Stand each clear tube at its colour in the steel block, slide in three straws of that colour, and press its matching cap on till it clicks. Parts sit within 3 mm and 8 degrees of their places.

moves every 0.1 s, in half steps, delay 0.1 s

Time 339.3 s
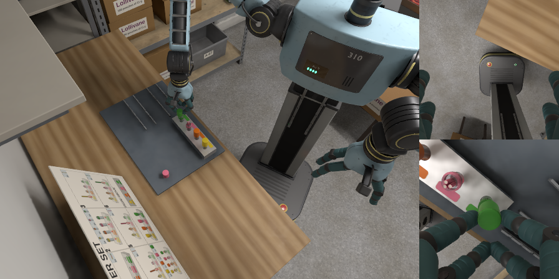C558 R482717418499600499402499522016t518484631i519517631m481507630r481496631e492606470 L583649314500600500412500548112t519566631i519434631m481434631r481566631e655620314

R502498498
R502498498
hold
hold
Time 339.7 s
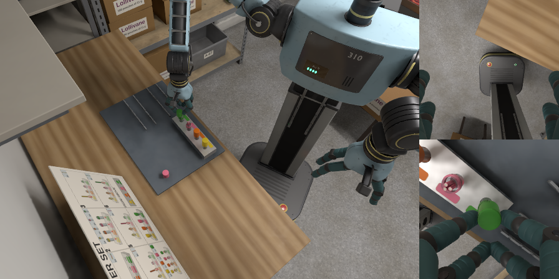C558 R481717417499600499402499522016t518484631i519517631m481507630r481496631e492607470 L583649314500600500412500548112t519566631i519434631m481434631r481566631e655620314

R502500500
hold
hold
R502498502
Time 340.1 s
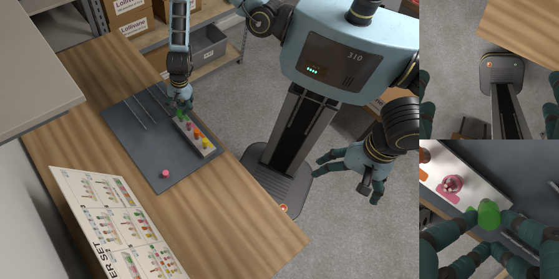C558 R481717417499600499402499522016t518484631i519517631m481507630r481496631e492607470 L583649314500600500412500548112t519566631i519434631m481434631r481566631e655620314

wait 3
R504498502
R504498504t500512496
R506498506
R506494506
R506490506
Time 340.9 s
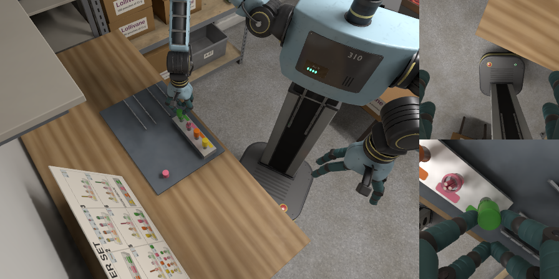C558 R482717418499600499402499522016t518484631i519516631m481507630r481496631e493606470 L583649314500600500412500548112t519566631i519434631m481434631r481566631e655620314

R506486504
R504484502
R498486504
R492486506
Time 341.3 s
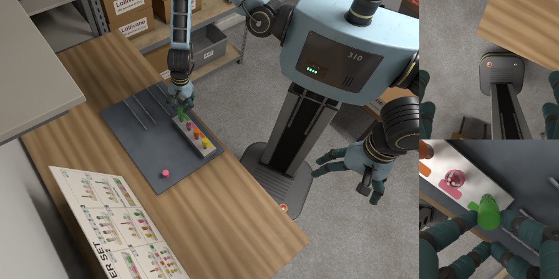C558 R482715418499600499402499522016t518484631i519516631m481507630r481496631e494604470 L583649314500600500412500548112t519566631i519434631m481434631r481566631e655620314

R484486508
R478486510
R480486510502500498500
R486490508
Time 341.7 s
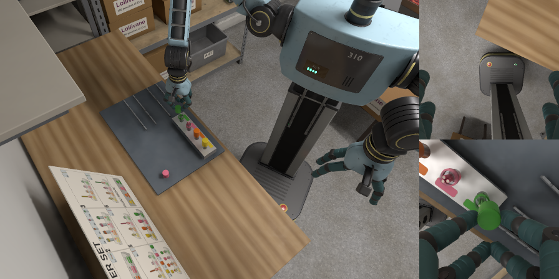C558 R479713419499600499402499522016t518484631i519516631m481507630r481496631e495603471 L583649314500600500412500548112t519566631i519434631m481434631r481566631e655620314

R492494506
hold
hold
hold
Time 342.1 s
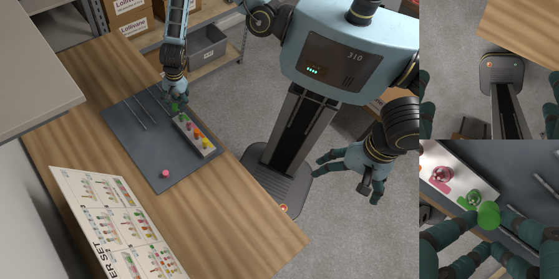C558 R477712420500600500402500522016t518484631i519516631m481507630r481496631e495603471 L583649314500600500412500548112t519566631i519434631m481434631r481566631e655620314

R508500500500500502500
R514502496
R522506494
R528510490498500502500
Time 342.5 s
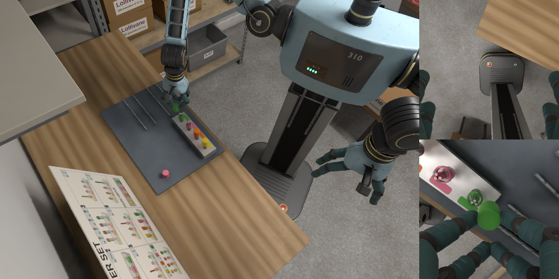C558 R479713420499600500402499522016t518484631i519516631m481507630r481496631e495603471 L583649314500600500412500548112t519566631i519434631m481434631r481566631e655620314

R526508492
R522506494
hold
hold
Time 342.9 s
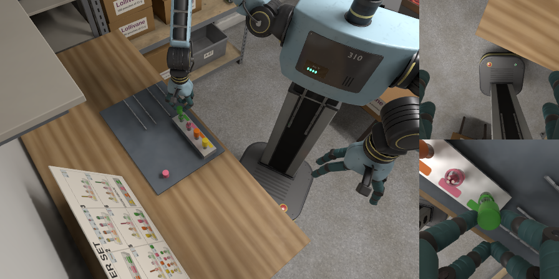C558 R482714418498600499402499522016t518484631i519516631m481507630r481496631e494603470 L583649314500600500412500548112t519566631i519434631m481434631r481566631e655620314

R504500500
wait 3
R502500500
R502506500
R502510502
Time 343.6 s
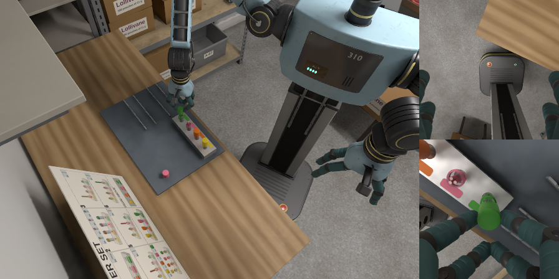C558 R482715418499600499402499522016t518484631i519516631m481507630r481496631e494604470 L583649314500600500412500548112t519566631i519434631m481434631r481566631e655620314

R502512502
R502510502
R504508502
R506506502
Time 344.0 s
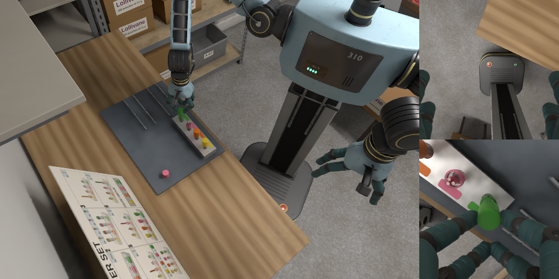C558 R482717418499600499402499522016t518484631i519516631m481507630r481496631e493605470 L583649314500600500412500548112t519566631i519434631m481434631r481566631e655620314

hold
R506500502
R506498504
R506498504
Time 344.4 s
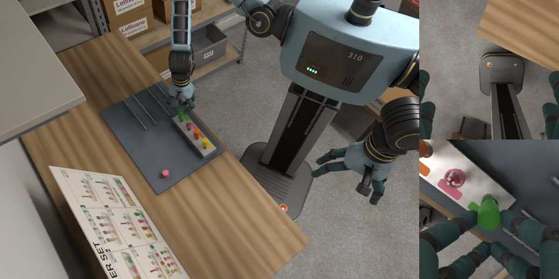C558 R483717418499600499402499522016t518484631i519516631m481507630r481496631e493605470 L583649314500600500412500548112t519566631i519434631m481434631r481566631e655620314

hold
hold
R504498502
hold
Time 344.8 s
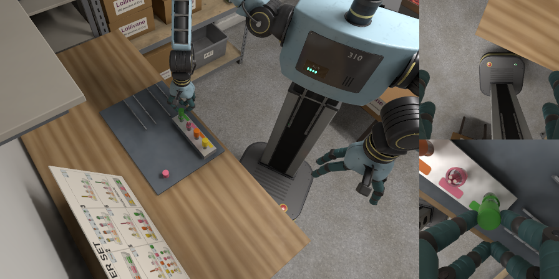C558 R483717419499600499402499522016t518484631i519516631m481507630r481496631e493605470 L583649314500600500412500548112t519566631i519434631m481434631r481566631e655620314

R504500502
R504500502
hold
R504498502
hold
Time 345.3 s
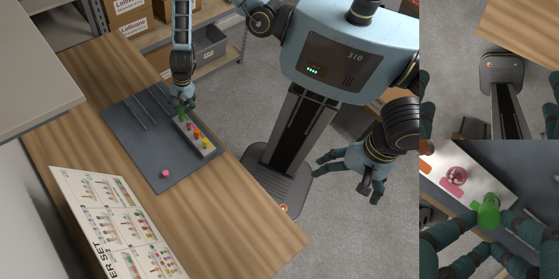C558 R484718419499600499402499522016t518484631i519516631m481507630r481496631e493605470 L583649314500600500412500548112t519566631i519434631m481434631r481566631e655620314

hold
hold
hold
hold
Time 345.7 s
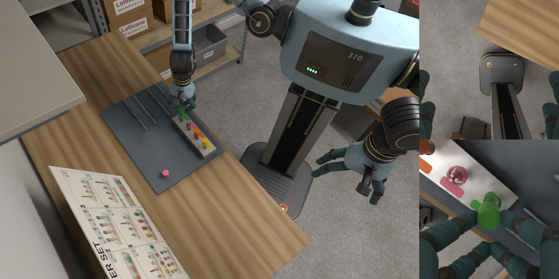C558 R484717419499600499402499522016t518484631i519516631m481507630r481496631e493605470 L583649314500600500412500548112t519566631i519434631m481434631r481566631e655620314

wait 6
R500498500
R498498500
R498494498
R498490498
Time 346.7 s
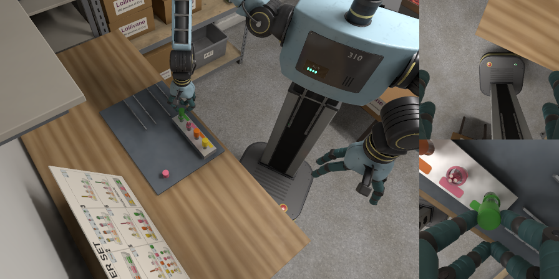C558 R483717419499600499402499522016t518484631i519516631m481507630r481496631e493605470 L583649314500600500412500548112t519566631i519434631m481434631r481566631e655620314

R498486498
R498484500
R496484502
R492486504
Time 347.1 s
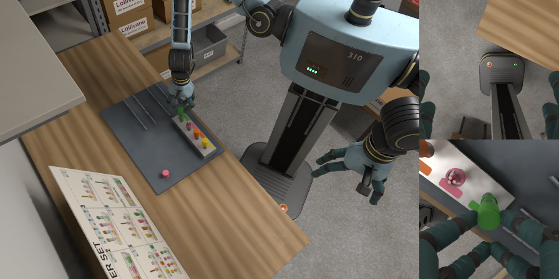C558 R483715418499600499402499522016t518484631i519516631m481507630r481496631e494604470 L583649314500600500412500548112t519566631i519434631m481434631r481566631e655620314

R484486508
R478486510502500500500
R478486510
R482490508
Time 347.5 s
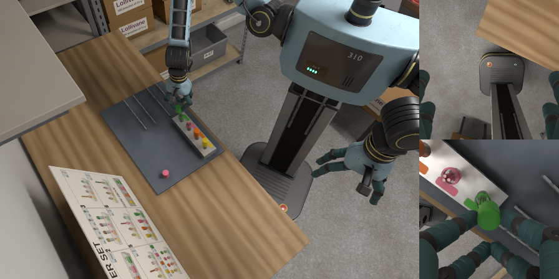C558 R480713420499600499402499522016t518484631i519516631m481507630r481496631e495602471 L583649314500600500412500548112t519566631i519434631m481434631r481566631e655620314

hold
hold
hold
hold
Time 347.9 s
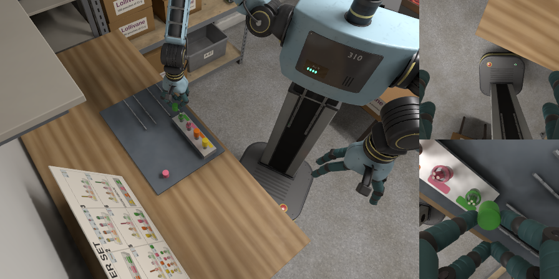C558 R478712420499600500402499522016t518484631i519516631m481507630r481496631e495602471 L583649314500600500412500548112t519566631i519434631m481434631r481566631e655620314

R506500498498500496500
R510502496496500490500
R516506494496500482500
R522510494494500478500
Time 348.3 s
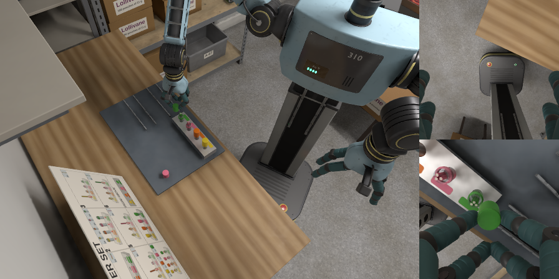C558 R479713419504600498402504522016t518484631i519516631m481507630r481496631e495603471 L583649314500600500412500548112t519566631i519434631m481434631r481566631e655620314

R520510494494500480500
R516506494496500484500
hold
R506500500
